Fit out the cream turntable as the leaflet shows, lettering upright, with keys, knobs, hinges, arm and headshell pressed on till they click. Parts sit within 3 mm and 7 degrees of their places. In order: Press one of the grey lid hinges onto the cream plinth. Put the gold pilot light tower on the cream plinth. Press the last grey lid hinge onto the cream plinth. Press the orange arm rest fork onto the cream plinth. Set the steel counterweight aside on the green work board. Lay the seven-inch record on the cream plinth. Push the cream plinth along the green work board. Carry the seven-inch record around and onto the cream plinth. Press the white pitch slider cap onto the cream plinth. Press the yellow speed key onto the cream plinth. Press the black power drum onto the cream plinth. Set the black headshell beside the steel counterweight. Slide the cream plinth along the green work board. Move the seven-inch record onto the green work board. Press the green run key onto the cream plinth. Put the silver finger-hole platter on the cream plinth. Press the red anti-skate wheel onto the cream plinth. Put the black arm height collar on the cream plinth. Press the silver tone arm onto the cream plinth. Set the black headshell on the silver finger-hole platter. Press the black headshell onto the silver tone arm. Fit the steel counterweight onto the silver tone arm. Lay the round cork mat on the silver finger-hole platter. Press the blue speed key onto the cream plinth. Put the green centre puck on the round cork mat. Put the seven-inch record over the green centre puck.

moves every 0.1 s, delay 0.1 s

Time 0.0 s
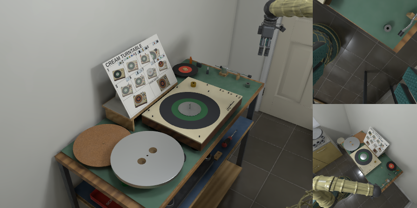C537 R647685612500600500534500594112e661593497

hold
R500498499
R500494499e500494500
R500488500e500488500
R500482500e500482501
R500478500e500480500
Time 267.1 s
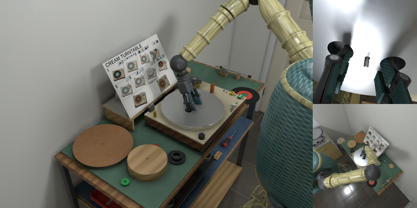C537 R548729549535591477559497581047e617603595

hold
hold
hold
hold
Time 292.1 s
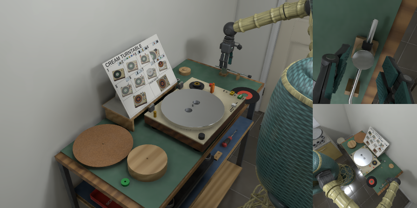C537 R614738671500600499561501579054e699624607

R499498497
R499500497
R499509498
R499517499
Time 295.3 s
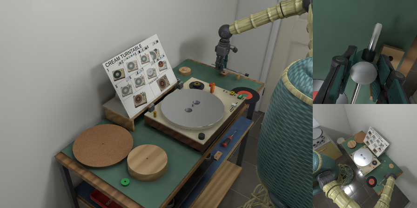C537 R602735657500600500562500579036e694617607

R460478450e480482497
R461479451
R462480452
R463480454499501500500e477483495
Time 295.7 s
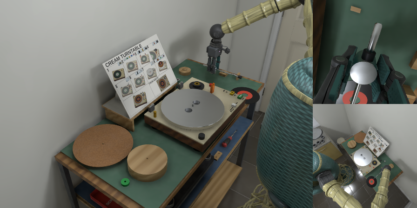C537 R585726636500600500562499579036e683606604

R464480456e476484495
R467482459499501501500e473482493
R468485460e471482492
R468486461e471485492
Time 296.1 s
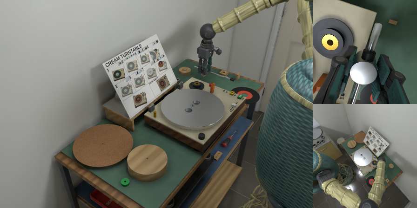C537 R567717615500600500563500578036e668595601

R476495469e476491495
R488509484e484501500
R497515497
R501510502
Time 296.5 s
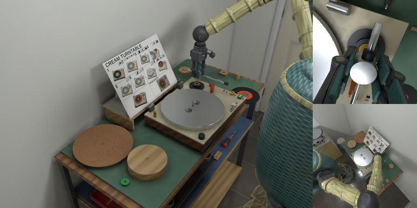C537 R559716604500600500563500578036e660593599

hold
hold
hold
hold
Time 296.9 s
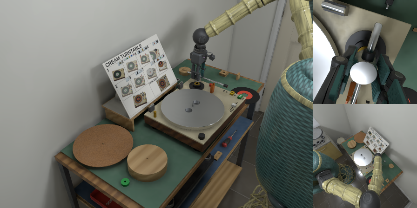C537 R559719604500600500563501578036e660594600

hold
hold
hold
R500499499
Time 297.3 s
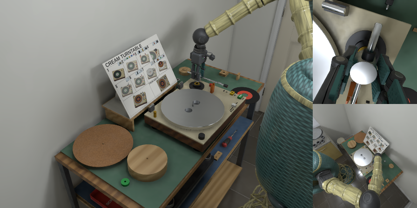C537 R559719605500600499563501578036e660594600

hold
hold
R500503500501501500500
R499505500501501501500
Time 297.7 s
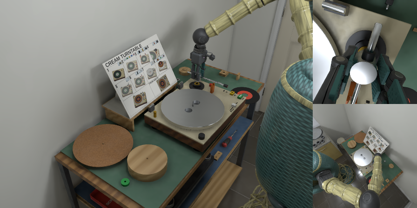C537 R559719605500600500563501578036e660594600

R499506500501500501500
R500506500
R501506499
R500505500
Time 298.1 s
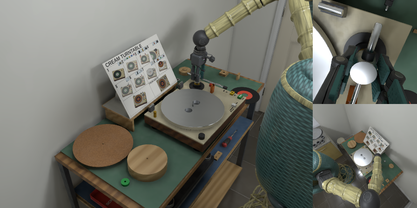C537 R559721605499600501563500577036e658595600

R500504500
hold
hold
hold
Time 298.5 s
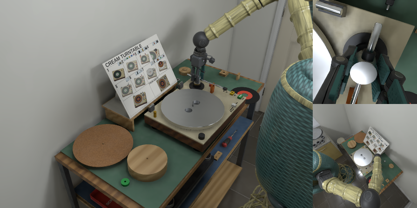C537 R559723605498600501563500577036e658595600

R500503500
R500507500
R500511500e495506503
R500512500e495507503
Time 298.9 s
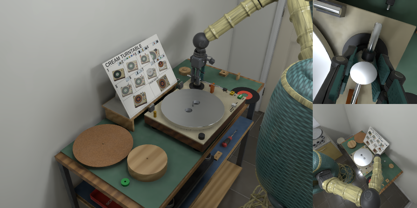C537 R559724605499600501563500577036e657596601

R500513500
hold
hold
R500507500
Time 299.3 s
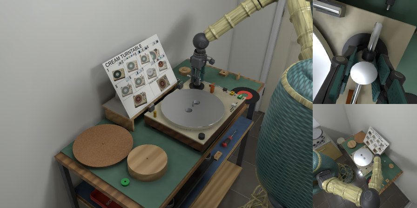C537 R559725605499600501563500578036e657596601

R500503500500500500527
R500502500
hold
hold
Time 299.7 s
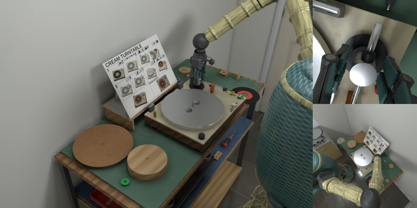C537 R559726605499600501563500578063e657596601

R500495499
R500483499
R497471502e511491496
R487467516500496500500e504497499
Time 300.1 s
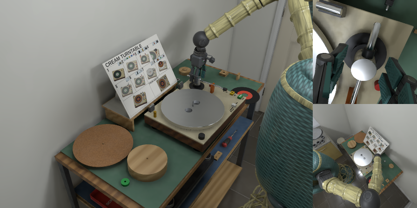C537 R559721605499600501563500578063e658595600

R475471532500492499500e491505502
R466482543499489499500e479513506
R463494545499489499479e471518508
R471509537500491500500e471519508
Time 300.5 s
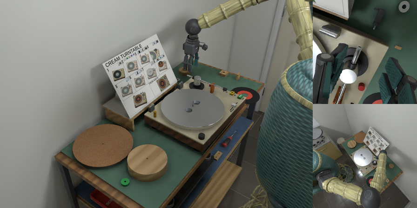C537 R548710619499600500553501585063e655596601

R481522525501494500500e475520507
R490531512501497500500e481519506
R495536504e486517506
R499538501e489516506
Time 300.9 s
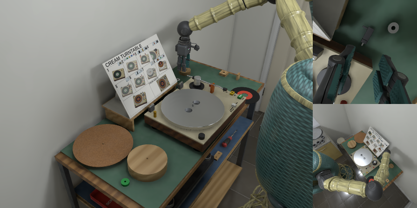C537 R541720629500600500547500588042e645605604

R500538500e490516505
R500538499e489517505
R500537499
R500532499
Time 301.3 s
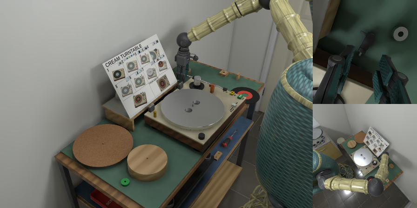C537 R541737629500600500547500588042e639612606

R500525499
R500513499
hold
hold
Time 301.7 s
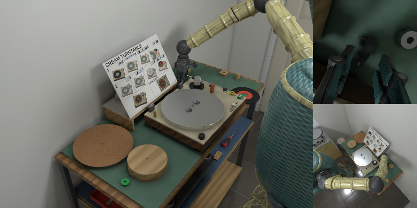C537 R541746629500600500547500588042e635617607

R499509499
R498519499e495513503
R498522499e494514503
R499518499
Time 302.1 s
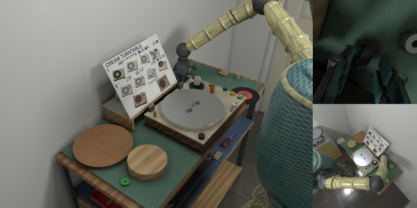C537 R540751629500600500547500588042e634619608

R500510499
hold
hold
R500500499
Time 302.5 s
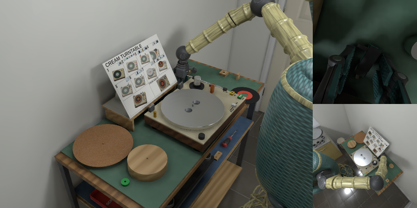C537 R540755629500600500547500588042e632622608

hold
hold
R500499499500500500460
R500499499500500500460
R500499500500500500460
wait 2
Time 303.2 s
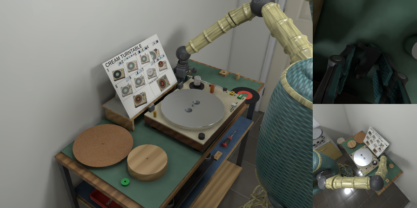C537 R540755629500600500547500588042e632622608

R499500499
R499500499500500500464
R500500499
hold
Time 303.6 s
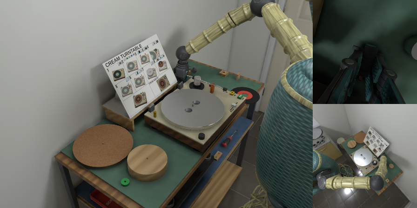C537 R540755629500600500547500588017e632622608

hold
R500492500
R500478500
R500461499e514481497
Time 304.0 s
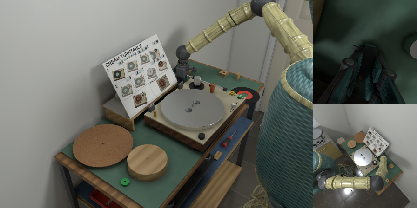C537 R540753629500600500547500588017e632621608

R500447498e519475495
R500440499e520472493
R500437500e519472492
R503442491e520472491
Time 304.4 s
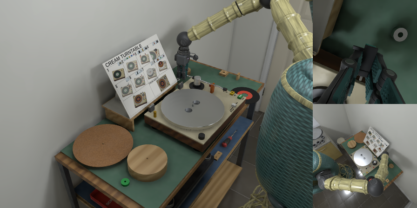C537 R540726629499600500547500588017e642608605

R509451476e522471490
R516468460e522474490
R520487449e520479491
R523501443e516483492
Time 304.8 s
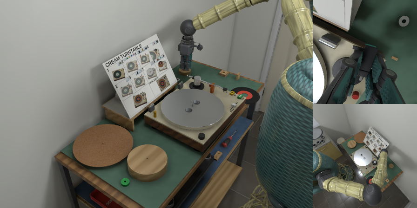C537 R546712614499600501547500588017e651597601

R523505441e512484492
R523505441e509484491
R524505440e506484490
R523505440e503485490
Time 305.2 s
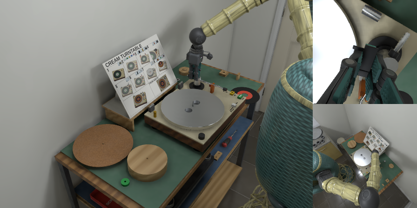C537 R554714592499600501547500588017e655591598

R523505440e500485490
R523505441e497484489
R524505441e492484487
R522506444e489485488
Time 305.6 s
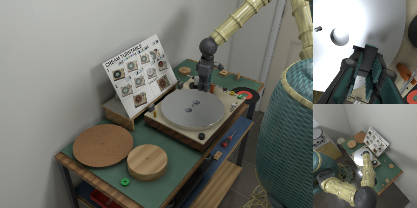C537 R564716566499600501547500588017e655584593

R519508451e485488489
R514512465e483494493
R507518483e482502499
R501518495e485506502
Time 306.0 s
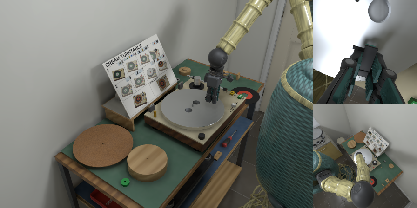C537 R571720548500600500546500589017e649578588

R500510500e493504502
Re499501501
hold
hold
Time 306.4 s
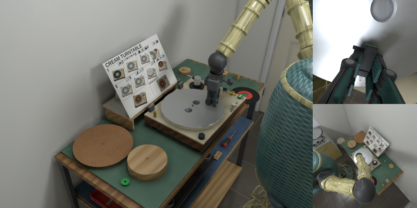C537 R571724548500600500547500588017e645580588

hold
hold
hold
R500508499
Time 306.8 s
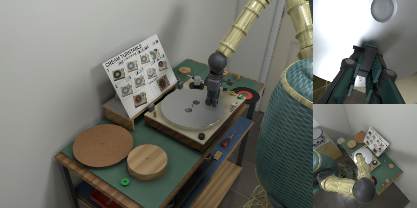C537 R571724548500600500547500589017e645580588

R499515500499500499500
R499512501
hold
hold
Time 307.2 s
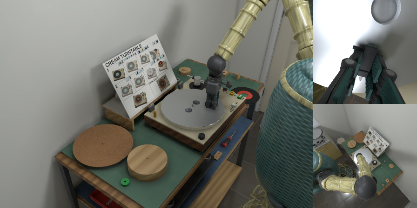C537 R571728548501600499547501589017e642581589

hold
hold
hold
R500500499500500500521
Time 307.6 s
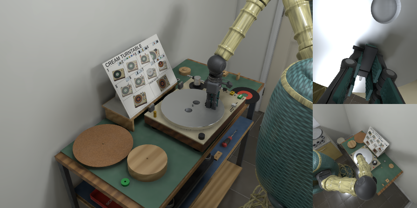C537 R571728548501600499547501588017e642581589

hold
hold
hold
R500491500e510500501
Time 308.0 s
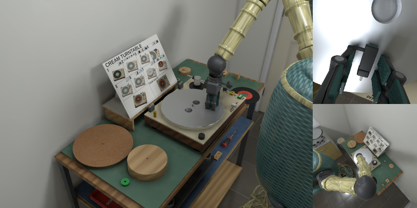C537 R571728548501600499547501588038e641581589

R500475500e523494499
R500465500e529489496
R500465499e526488494
R500476499
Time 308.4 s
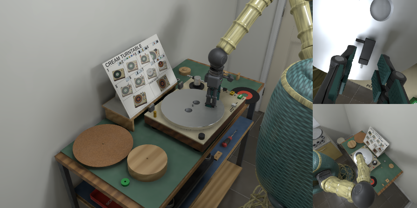C537 R571717548500600499547501588038e649579588

R499489500
hold
hold
R500500499
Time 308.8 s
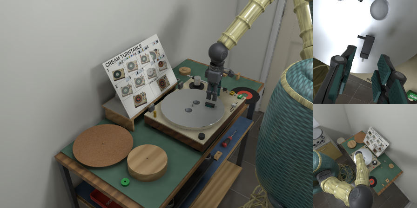C537 R571713548501600499547501589038e654577587

B497500500
B488500500
B476500500
B464500500
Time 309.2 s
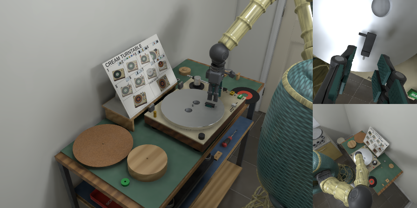C537 R573713546501600498547501588038e656577586

B453500500
B445500501
B440500501
B436500500
